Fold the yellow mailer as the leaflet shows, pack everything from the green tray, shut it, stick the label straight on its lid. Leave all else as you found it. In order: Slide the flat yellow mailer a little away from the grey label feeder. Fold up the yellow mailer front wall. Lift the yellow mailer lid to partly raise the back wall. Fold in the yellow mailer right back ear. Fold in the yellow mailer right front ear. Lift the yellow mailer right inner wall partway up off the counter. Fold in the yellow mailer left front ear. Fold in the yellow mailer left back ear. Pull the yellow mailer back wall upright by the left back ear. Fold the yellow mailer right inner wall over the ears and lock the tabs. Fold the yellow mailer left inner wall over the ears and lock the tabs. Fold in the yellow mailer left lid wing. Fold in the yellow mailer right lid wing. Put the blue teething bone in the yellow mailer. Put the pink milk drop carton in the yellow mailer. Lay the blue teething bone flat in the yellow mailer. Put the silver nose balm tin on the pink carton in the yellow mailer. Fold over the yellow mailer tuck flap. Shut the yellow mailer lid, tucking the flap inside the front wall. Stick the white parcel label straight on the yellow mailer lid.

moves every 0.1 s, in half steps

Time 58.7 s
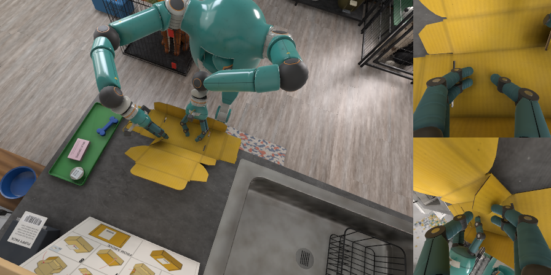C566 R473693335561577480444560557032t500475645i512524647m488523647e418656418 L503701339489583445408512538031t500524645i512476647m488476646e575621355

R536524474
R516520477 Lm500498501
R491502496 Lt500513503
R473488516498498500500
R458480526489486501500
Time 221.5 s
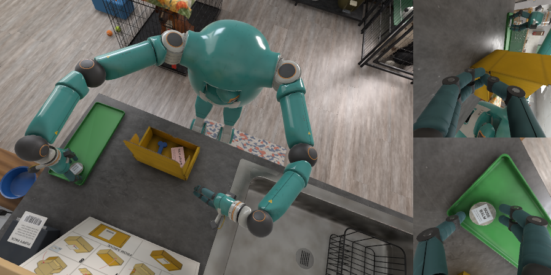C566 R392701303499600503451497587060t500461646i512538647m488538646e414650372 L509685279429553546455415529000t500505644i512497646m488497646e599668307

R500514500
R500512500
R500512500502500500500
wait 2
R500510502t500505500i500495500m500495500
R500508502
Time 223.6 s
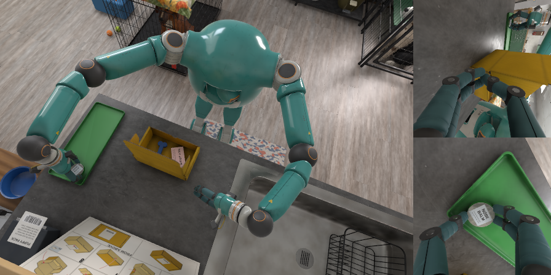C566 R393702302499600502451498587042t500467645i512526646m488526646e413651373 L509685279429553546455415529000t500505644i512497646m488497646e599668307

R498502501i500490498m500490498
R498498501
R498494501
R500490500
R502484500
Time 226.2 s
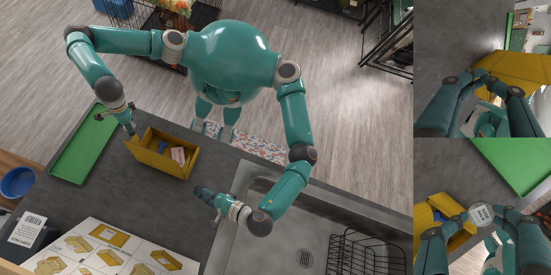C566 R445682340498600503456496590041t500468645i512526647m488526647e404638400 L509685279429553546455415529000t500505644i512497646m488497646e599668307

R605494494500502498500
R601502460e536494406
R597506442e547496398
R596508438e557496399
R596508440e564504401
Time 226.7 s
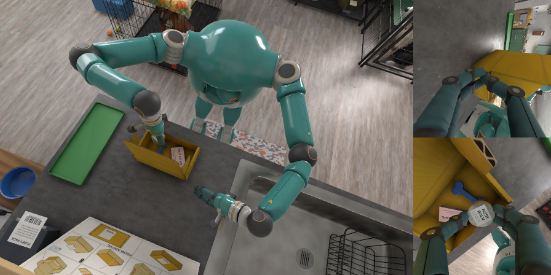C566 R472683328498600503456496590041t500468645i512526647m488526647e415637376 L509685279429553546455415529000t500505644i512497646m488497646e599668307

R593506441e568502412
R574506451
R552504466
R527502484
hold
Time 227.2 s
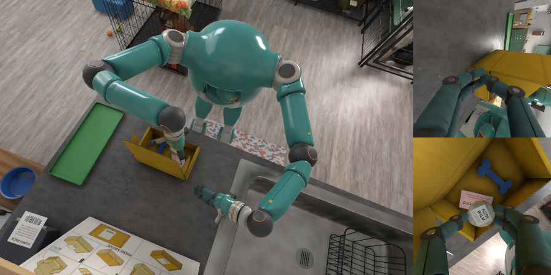C566 R487684319498600503456496590041t500468645i512526647m488526647e428638360 L509685279429553546455415529000t500505644i512497646m488497646e599668307

R500500500
hold
R500502498
R501516496
R501530494
R502544492
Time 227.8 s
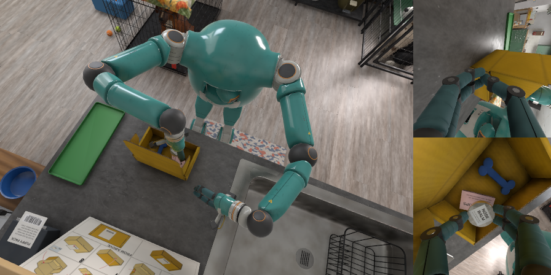C566 R487687318499600503456497590041t500468645i512526647m488526647e428639360 L509685279429553546455415529000t500505644i512497646m488497646e599668307

R502550490
R500544494
R499532496
R500522498
R500514500
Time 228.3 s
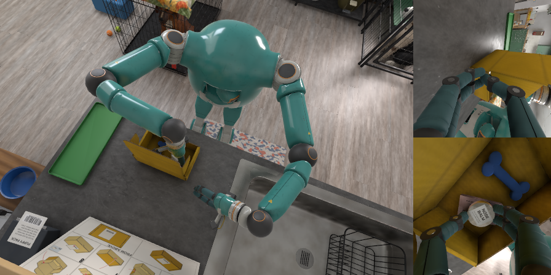C566 R487697316499600503456497590041t500468645i512526647m488526647e428645358 L509685279429553546455415529000t500505644i512497646m488497646e599668307

R500508500
hold
R500500500
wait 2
R500502500
R500506500
R500510500
R500500500
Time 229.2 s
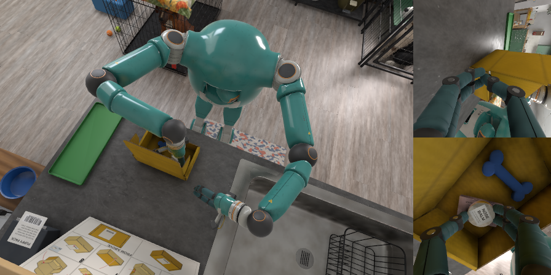C566 R487699316499600502456498590041t500468645i512526647m488526647e427645358 L509685279429553546455415529000t500505644i512497646m488497646e599668307

hold
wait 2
R500500500
hold
Rt500508499i500494499m500494499 L491504504
Rt500501500i500499500m500499500 L470510511
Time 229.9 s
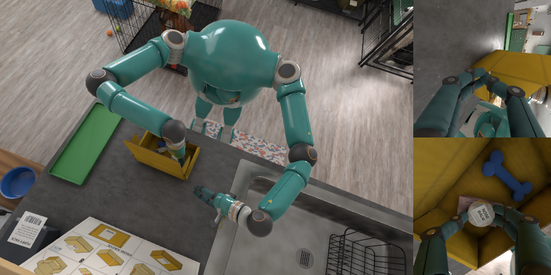C566 R487699316499600503456497590042t500468645i512526647m488526647e427645358 L508685279429553546455415529000t500505644i512497646m488497646e598669307

R500490502t500499500i500501500m500501500 L445520521
R499470504t500497500i500503500m500503500 L423528528
R501446504t500497500i500504500m500504500 L411532533
R504424507t500495500i500508500m500508500 L408534536
R505410512t500498500i500506500 L417530533
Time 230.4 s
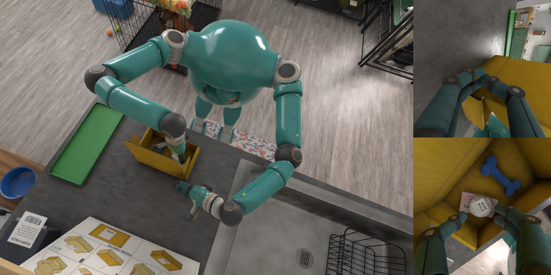C566 R487688317499600503456497590050t500463646i512531647m488531647e428640359 L488692287429553546455415529000t500505644i512497646m488497646e585672308

R507406514t500501500 L436524525500500500500
R502408509496512501500t500502500e509434521 L459516514
R497412497482536499500e504428532 L482506506
R491412487471556499500e499440535 L496500501
R488416482469562498500e500452531
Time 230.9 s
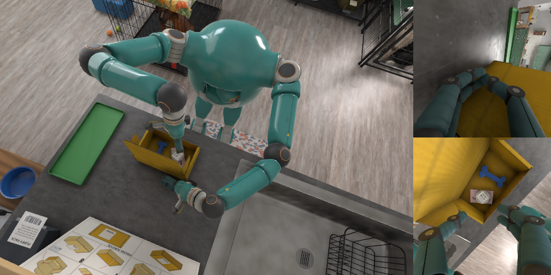C566 R487663318498600491479508597054t500464646i512535647m488535647e430625365 L478696291429553546455415529000t500505644i512497646m488497646e578674309

R488414481468562498500
R490414481467562500500
R492422483471556499500
R493440488478544498500
R494462492485530500500
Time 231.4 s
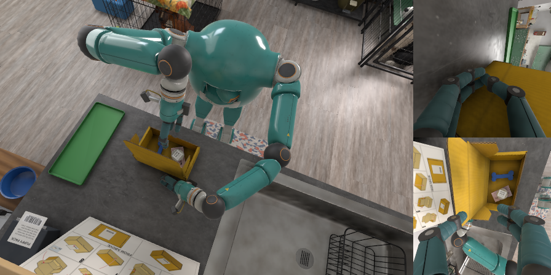C566 R485643313489595469527533591054t500464646i512535647m488535647e433613370 L478696290429553546455415529000t500505644i512497646m488497646e578674309

R497484495494514500500 L500500500
hold
hold
hold
hold
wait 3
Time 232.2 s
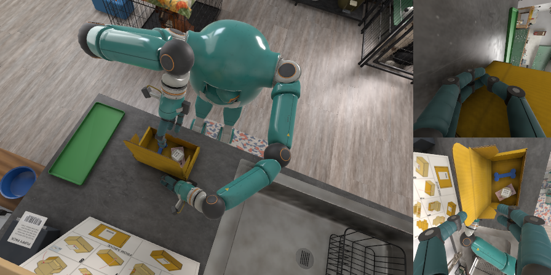C566 R484640312486593466535537586054t500464646i512535647m488535647e434612370 L478696290429553546455415529000t500505644i512497646m488497646e578674309

R492500482t500508500i500492500m500492500 L503500511
R483498461t500512500i500487500m500487500 L507500520
R475504444t500512500i500487500m500487500 L507502514500502500500
R474512440t500504499i500496499m500496499
R483526461t500514496i500489497m500489497
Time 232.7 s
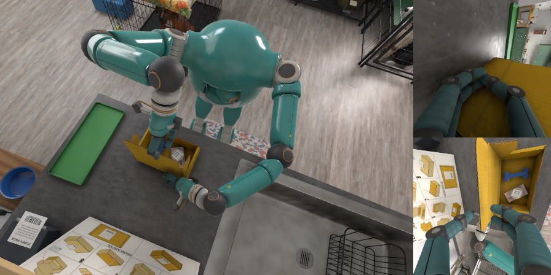C566 R479642300486593467535536586031t500475645i512523647m488523647e436615367 L479696293429553547455415529000t500505644i512497646m488497646e581675309

R493536486t500504499i500496499m500496499
R498532500t500514496i500488497m500488497
R500522502t500497502i500502501m500501501
R502512500
hold
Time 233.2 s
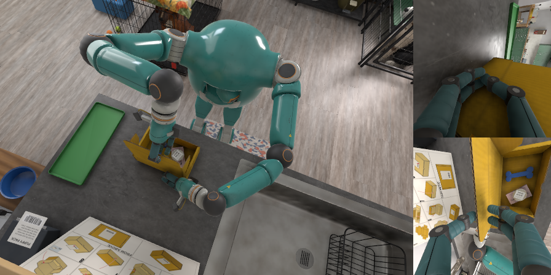C566 R478648300486593466535537586019t500482644i512517646m488517646e434618366 L479696293429553547455415529000t500505644i512497646m488497646e581675309

hold
hold
Rt500505500i500496500m500496500
Rt500505500
Rt500505500i500496500m500495500
Rt500505500i500496500m500496500
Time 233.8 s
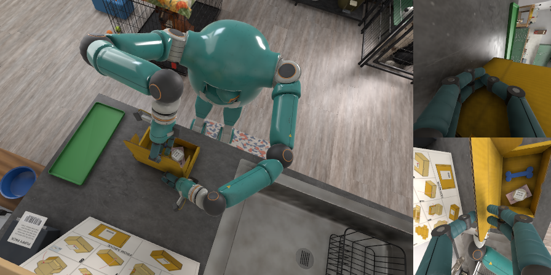C566 R478648300486593466535537586016t500483645i512517646m488516646e434618366 L479696293429553547455415529000t500505644i512497646m488497646e581675309

Rt500505500i500496500m500496500
Rt500505500i500496500m500495500
Rt500505500i500495500m500495500
Rt500505500i500495500m500495500
Rt500505500i500495500m500495500
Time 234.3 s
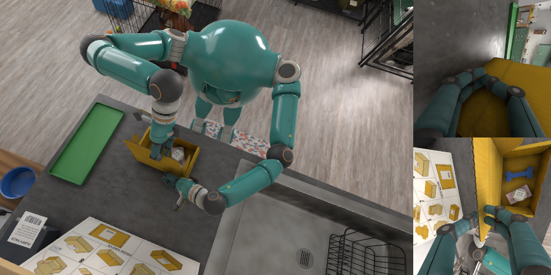C566 R478648300486593466535537586003t500490646i512510647m488510647e434618366 L479696293429553547455415529000t500505644i512497646m488497646e581675309

Rt500499500i500498500m500501500
Rt500510495i500493497m500493497
Rt500519489i500487493m500486493
Rt500526484i500481490m500480490
hold
R500498502493500502500t500524486
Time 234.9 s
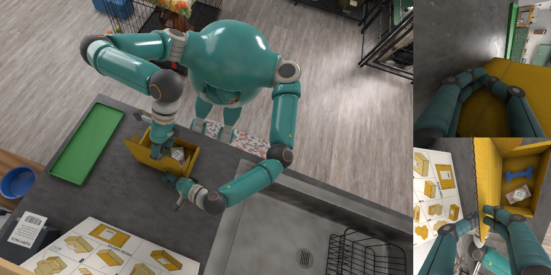C566 R478648300486593466535536586000t500493645i512508646m488508646e434618366 L479696293429553547455415529000t500505644i512497646m488497646e581675309

R501500504486500505500e493492513
R502500507477500509500
R504502509468500512500
R503504511463500515500
R503504511463500515500
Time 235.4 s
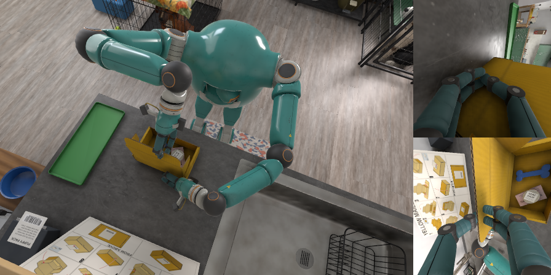C566 R479648301478581446530558576000t500492645i512508646m488508646e430617371 L479696293429553547455415529000t500505644i512497646m488497646e581675309

R505506514463500515500
R508510518461500515500
R509516523461500515500
R509522523463502515500e502498499
R507530522463502515500
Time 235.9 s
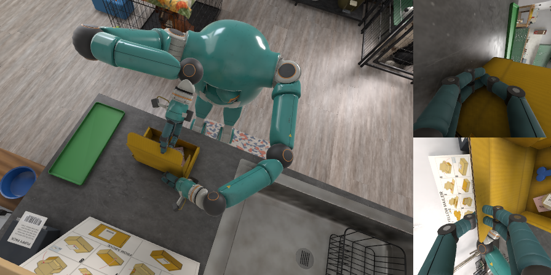C566 R481650306468554422521584550000t500492645i512507645m488507646e428617373 L479696293429553547455415529000t500505644i512497646m488497646e581675308

R507540520465500516500
R504554516472500513500
R500564506482500508500t500525485i500485493m500484492e518524463 Lm500502499
R497560497493500504500e519516474
R495548495i500483492m500482491e512508485 L500500502
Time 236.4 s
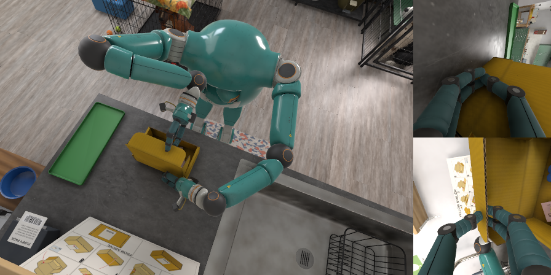C566 R483660309465530412512595528000t500494644i512508646m488508646e432620366 L479696293429553547455415529000t500505644i512497646m488497647e581674309

R497536495t500521487i500482490m500480489e509504490
R497524497e505502495
hold
hold
Rt500521489i500480489
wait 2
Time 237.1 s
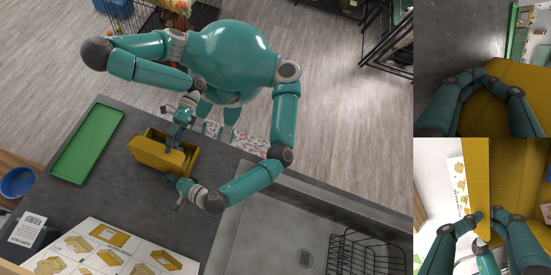C566 R482663309464529411511596526000t500493643i512509647m488509647e433620365 L479696293429553546455415529000t500505644i512497646m488497646e581675309

R525524498506494500500t500511495i500490495m500489495e548442506
R532524502503492503500t500500499i500501500m500501500e598380529
R507514506501500504500t500499500i500502500m500502500e619360559
R479486511506510500500t500499500i500503500m500503500e567396579
R481454526517510492500t500499500i500504500m500504500e478454577
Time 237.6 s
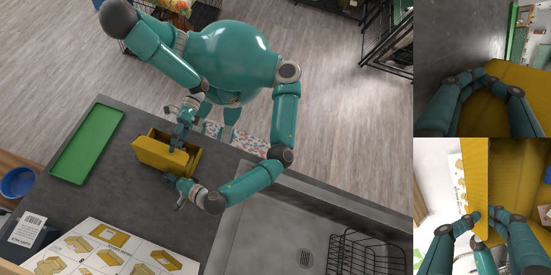C566 R485663310464527410509596526004t500489644i512510647m488511647e453595375 L480696293429553547456415529000t500505644i512497646m488497646e581675308

R494442532533504486500t500493500i500509499m500509499e419498566
R503438521546502481500t500484501i500513500m500513500e412520554
R505436503555500479500t500484501m500510499e427534529
R499440487559498478500t500492501e449542497
R490452475560498476500e471544468
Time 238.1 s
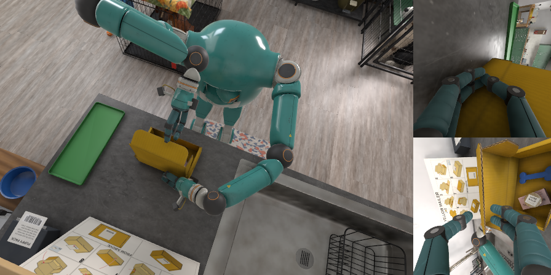C566 R485647314471567431525574562033t500474645i512523647m488523647e434600386 L479696293429553547455415529000t500505644i512497646m488497646e581675308

R486476465560500476500m500501500e489546446
R484498457557500477500e509538440
R481512452557500477500
R482518456551500480500
R486516465539500483500e531512458
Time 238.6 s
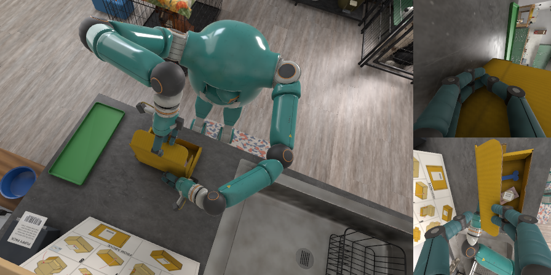C566 R480647305490597477537525590033t500475645i512524647m488524647e436610371 L479696293429553547455415529000t500505644i512497646m488497646e581675308

R491510477525500490500
hold
hold
hold
hold
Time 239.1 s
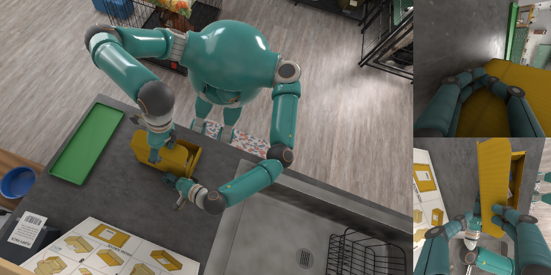C566 R479648302495599488537513592033t500475645i512524647m488524647e440611367 L479696293429553547455415529000t500505644i512497646m488497646e581675308

hold
hold
R499500498
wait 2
R500500500
hold
R504500499 L502500499
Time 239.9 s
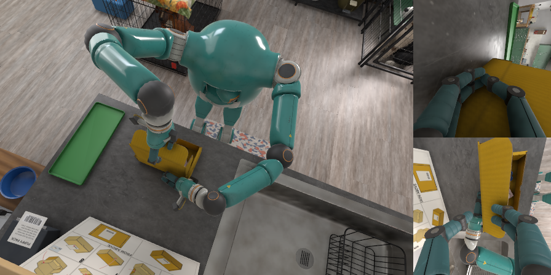C566 R479648302495599488538514592033t500475645i512524647m488524647e440611367 L479696293429553547455415529000t500505644i512497646m488497646e581675308

R520508495502500499500 L509500496
R535518490507498498500 L516500496500498500500
R531534491514498495500 L511500497
R514544495518500492500
R501546496518500492500
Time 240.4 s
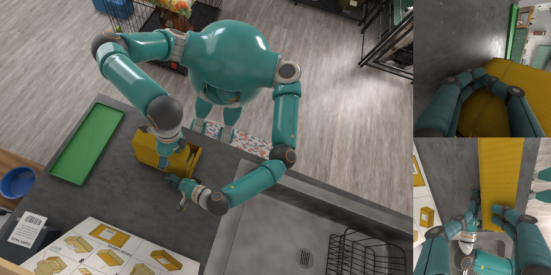C566 R485653301497600495537506593032t500475645i512524647m488524646e444614362 L482696293429553546455415529000t500505644i512497646m488497646e583675308

R498542500516500494500
R502538509509500496500
R505532520
R509526529495500503500
R512522534488500505500
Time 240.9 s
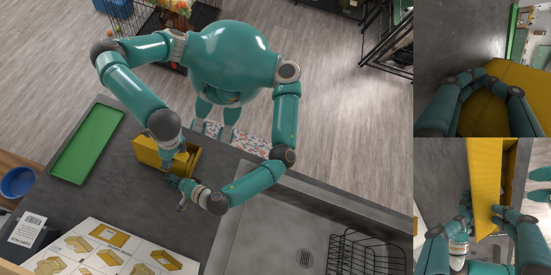C566 R487663305501600503537497593033t500474645i512525647m488524646e441617361 L481696293429553546455415529000t500505644i512497646m488497646e583675308

R513522536484500506500
R513524538480500507500
R511526536474502512500t500501500i500499499e477482533
R510530534470502513500t500502500e481480532
R511532532465500514500t500503499i500497499m500498499
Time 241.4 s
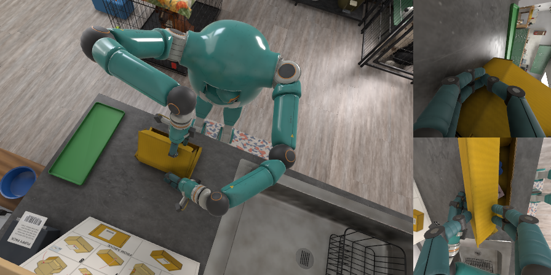C566 R491668314492598482537519591034t500473645i512525646m488525646e435613369 L481696293429553546455415529000t500505644i512497646m488497646e583675308

R509534529465500514500t500506498i500495499m500495499
R508534527465500514500
R506534524465500514500t500505499
R506536524467500514500
R505536522467500514500
